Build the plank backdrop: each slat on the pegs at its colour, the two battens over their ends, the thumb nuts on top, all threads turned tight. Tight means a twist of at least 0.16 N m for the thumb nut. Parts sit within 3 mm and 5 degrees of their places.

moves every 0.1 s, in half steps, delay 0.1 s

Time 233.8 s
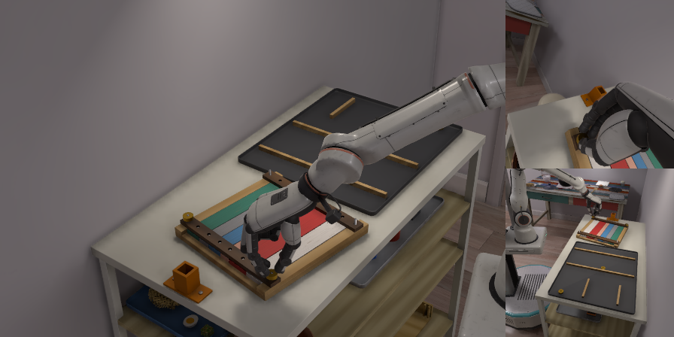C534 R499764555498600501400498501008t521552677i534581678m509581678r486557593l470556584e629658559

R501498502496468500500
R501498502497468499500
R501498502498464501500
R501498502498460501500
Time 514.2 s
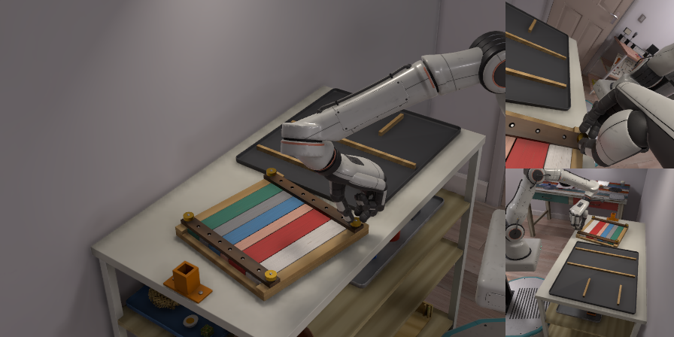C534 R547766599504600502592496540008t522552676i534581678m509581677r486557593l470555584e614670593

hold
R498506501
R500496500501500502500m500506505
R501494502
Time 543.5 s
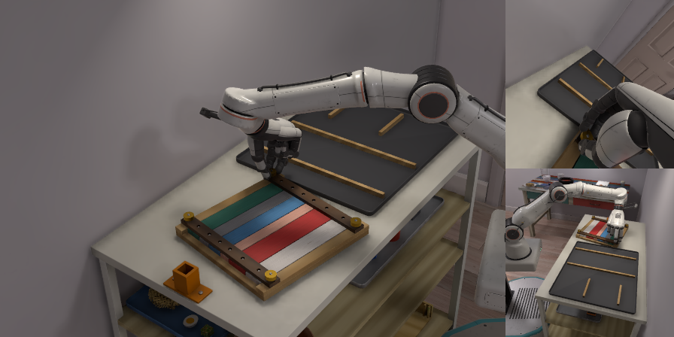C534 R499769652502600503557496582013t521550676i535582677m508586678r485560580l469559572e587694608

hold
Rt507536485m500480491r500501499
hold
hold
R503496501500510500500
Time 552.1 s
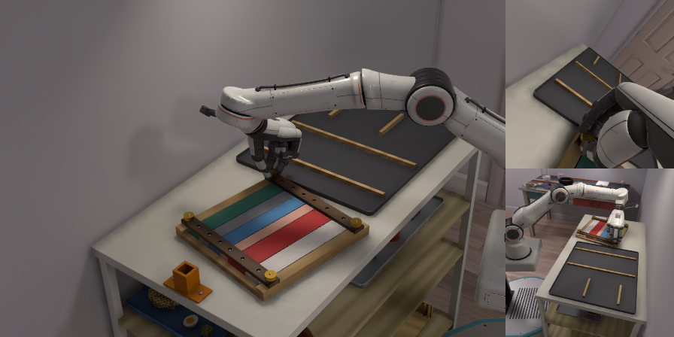C534 R500769652502600504560496580011t517549675i535579677m509585678r486560580l469559572e586696608

hold
Rt513535486i495484493
hold
R504494500
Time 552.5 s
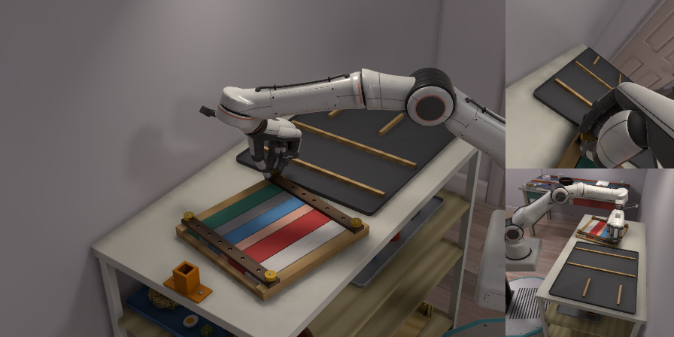C534 R500769652502600503560496580012t518549675i534580677m508585678r486560580l469559572e586696608

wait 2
Rt510527490i497487494m499486493
Rt503509497i499495498m500495498
Rt500499500i500501500m500501500
Rt500499500
Rt500499500i499502500m500502500
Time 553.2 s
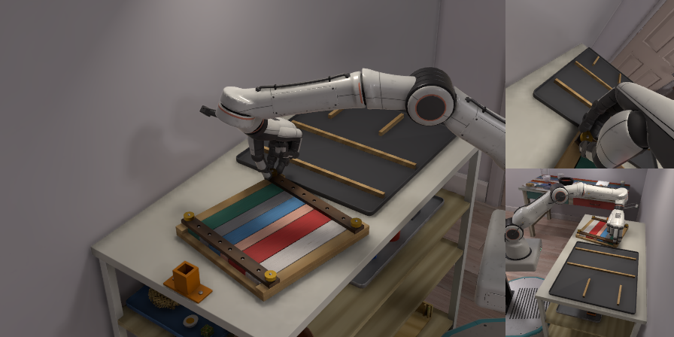C534 R500769652502600503560496580015t518548676i535581678m508586678r486560580l469559572e586696608

Rt500499500i500502500m500502500
Rt501495500i500507500m500506500r500499502l500499502
Rt502492500i500511500m500506500r500496504l500499504
Rt503495501i499509500m501504500r500498508l500498504
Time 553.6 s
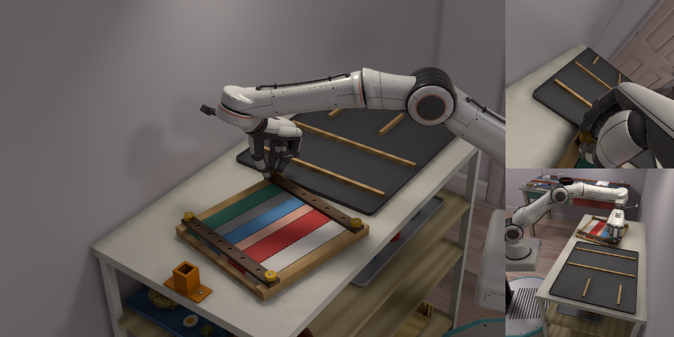C534 R500769652502600503560496580021t518545676i535585678m508589678r486560580l469559573e586696608

Ri499504500r500499506l501498508
Rr500500504
Ri500499500r500500503l500501504
Rr500500503l501500502
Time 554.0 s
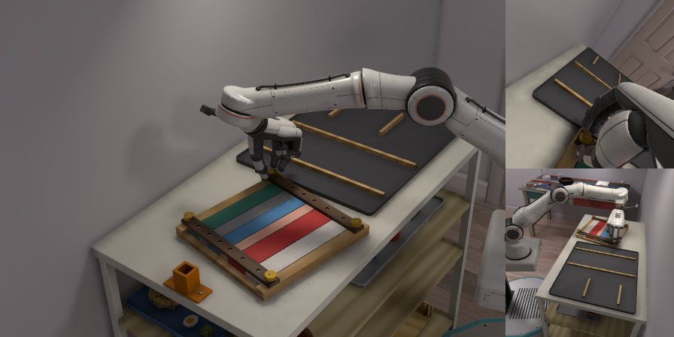C534 R500769652502600503560496580033t521540677i534594678m509593678r486557588l469556581e586696608

Rr500500503
Rr500500503
Rr500500503l500499501
Rl500499501
hold
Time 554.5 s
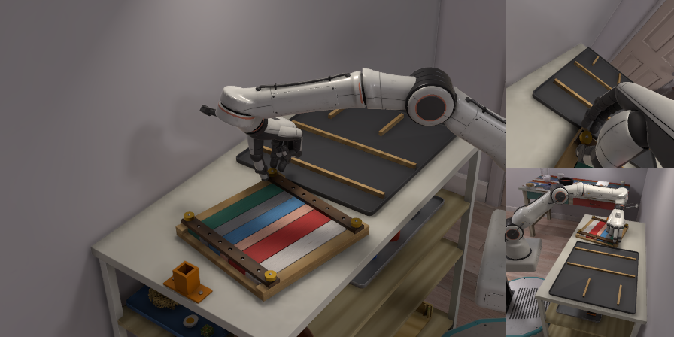C534 R500769652502600503560496580032t521540677i534593678m509593678r486557593l470556584e586696608

R502500499
hold
hold
hold
R504476500t500506500i500496500m500494500
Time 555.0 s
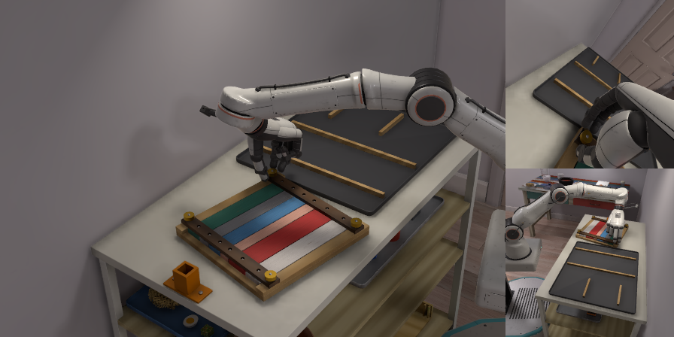C534 R500769652502600503560496580032t521540677i534593678m509593678r486557594l470555584e586696608

R509456494t500512500i500490500m500489500
R520456481500496500500t500508500i500492500m500493500
R529474471500490500500t501510497i499496499m500496498r500500498l501500499
R525486477500480500500t500501500i500499500m500498500r499500500l501500500
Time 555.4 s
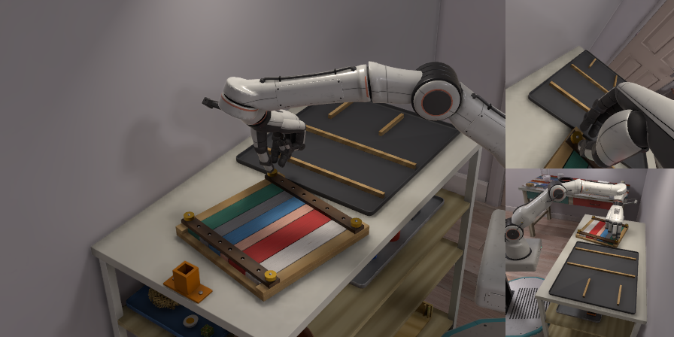C534 R503762649502600503558496581013t521550677i534584678m509584678r486557594l470555584e588692607

R514494488500470500500t500504499i500498500m500497500
R510498492500464500500t502516495i499491498m499491497r500501497l500501498
R510496492500464500500t500499500i500499500m500499500r501500500l500500501
R512494493500464500500t500501500i500499500m500499500l500500501
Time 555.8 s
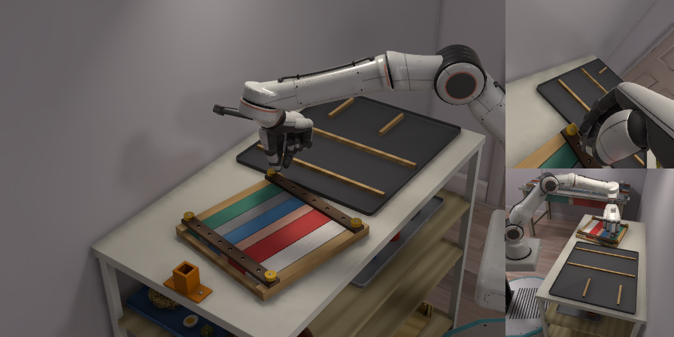C534 R505761646501600504537496593000t523561673i533579676m509578676r486558592l470556583e598681604

R511496491500464500500t501508497i499496498m500495498r500500498l500500498
R511496491500464500500t500497501i500501500m500500501r499500500l501500500
R513496490501464502500t500503499i500498499m500498499r499500498l501500498
R514496488499464503500t499491503i501503502m500505502r500500502l500500502
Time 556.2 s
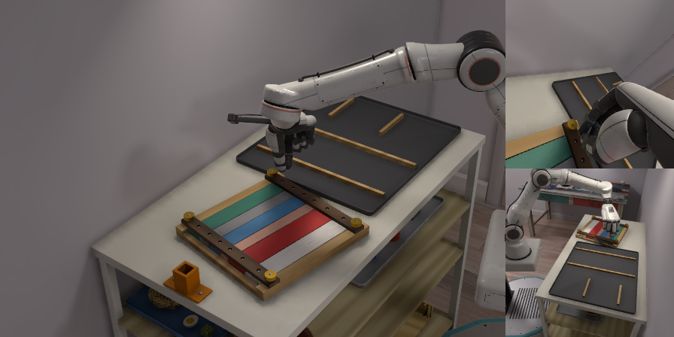C534 R507761644501600504510496599000t522559674i533579676m509577676r486557592l470556583e608673602

R514496488500464500500r500500502
R514496488500462500500
R514496488501464502500t500497501
R516496487499464503500
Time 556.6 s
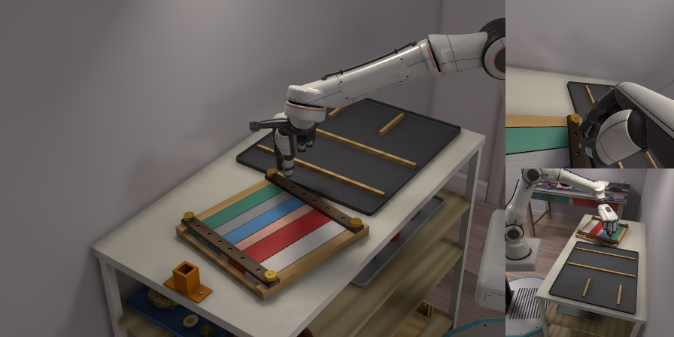C534 R510760640500600504481496598007t521553676i534581678m509581678r486557594l469556585e619667601

R518498486498464501500
R518498486500464500500
R517498484501464502500
R517498484498464501500
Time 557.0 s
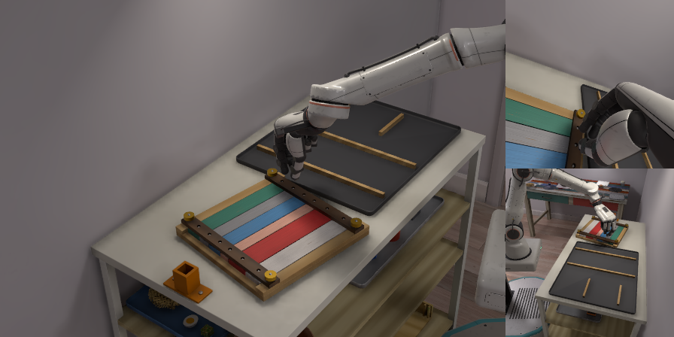C534 R513760637499600504454496589008t521552677i534581678m509581678r486557594l469556585e630662601

R517496484498464501500
R518498486500464500500
R519498484500464500500
R519498484498464501500
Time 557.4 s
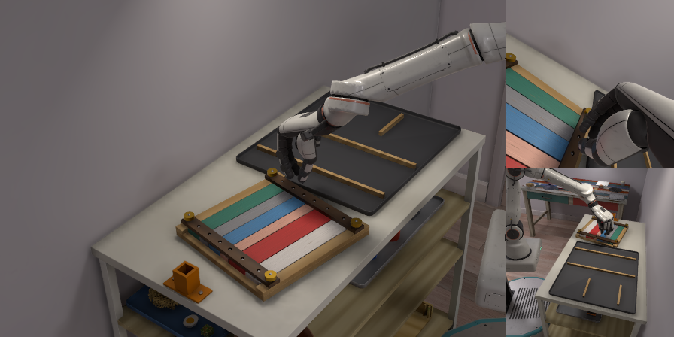C534 R517760633498600503431496573008t521552677i534581678m509581678r486557594l469556585e640660601

R517498484498464501500
R517498484498464501500
R517498484498464501500
R517498484498464501500
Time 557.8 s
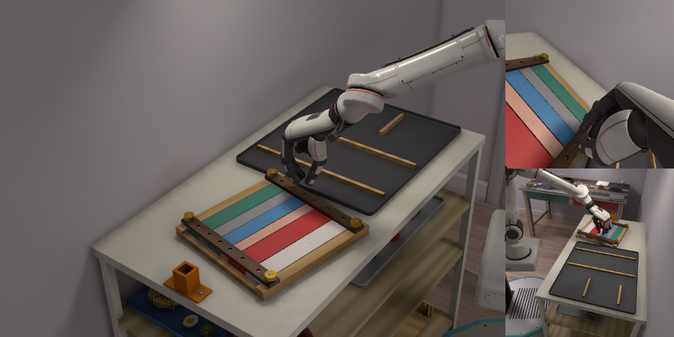C534 R520760629497600502414496551008t521552677i534581678m509581678r486557594l469556585e648658601

R517498482498462501500
R517498484497464499500
R517500484497466499500
R515500483498464501500
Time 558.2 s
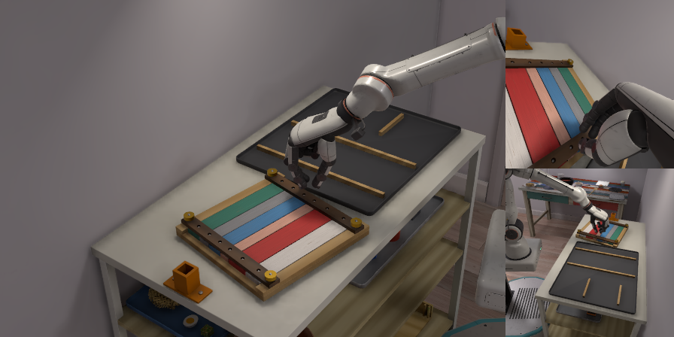C534 R524760626497600501403497525008t521552677i534581678m509581678r486557594l469556585e653658601

R515498483498464501500
R515498483496464500500
R517498482496464500500
R517498482497464499500
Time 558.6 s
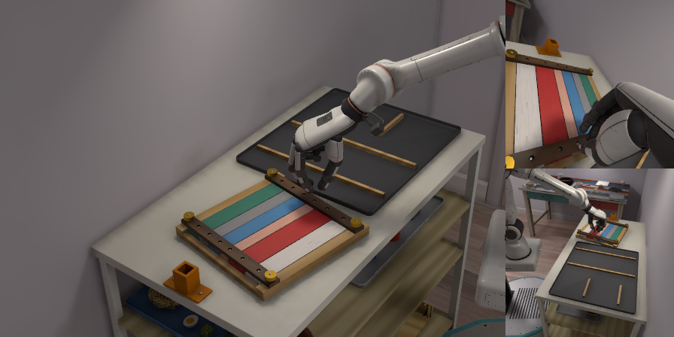C534 R527760622497600500400497498008t521552677i534581678m509581678r486557594l469556585e654658601

R517498482497462499500
R514498481497462499500
R515498483497462499500
R517498482497464499500
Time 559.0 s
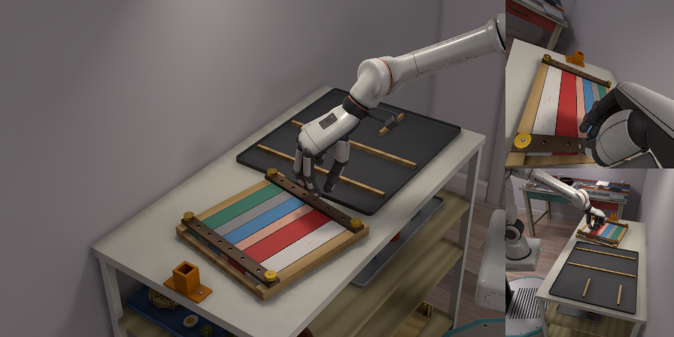C534 R530760618497600500405497469008t521552677i534581678m509581678r486557594l469556585e653658601

R517500482497464499500
R517500482497464499500
R517498482497462499500
R517498482497462499500
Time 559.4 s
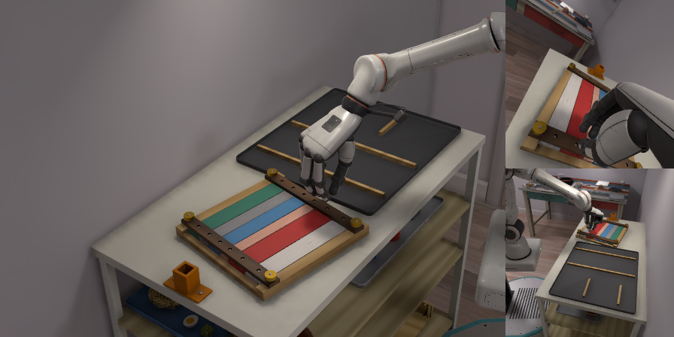C534 R533760615497600499417497444008t521552677i534581678m509581678r486557594l469556585e650658603

R517500482497464497500
R515500485498464496500
R515500485498462496500
R514498486497464499500
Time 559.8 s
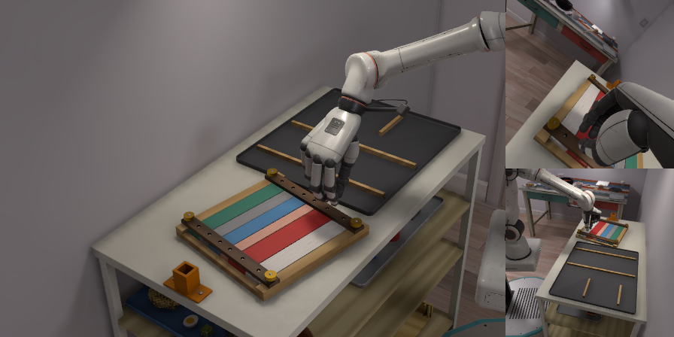C534 R536760611498600498436497423008t521552677i534581678m509581678r486557594l469556585e646659605

R512500487497464499500
R513500488498462496500
R511500489498462496500
R511498489498464496500
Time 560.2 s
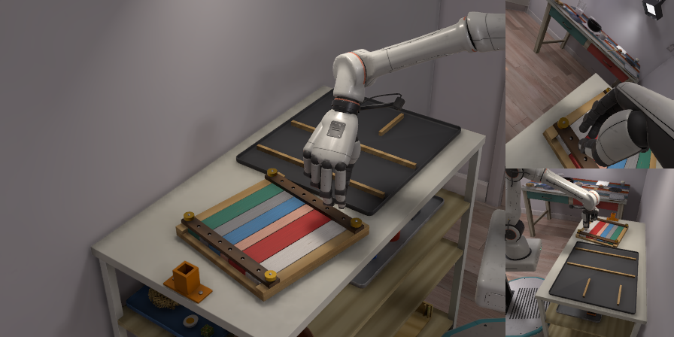C534 R539760608498600497460497408008t521552677i534581678m509581678r486557594l469556585e640660607

R511500491498464496500
R510500492501464497500
R508500493501464497500
R508498493499462498500
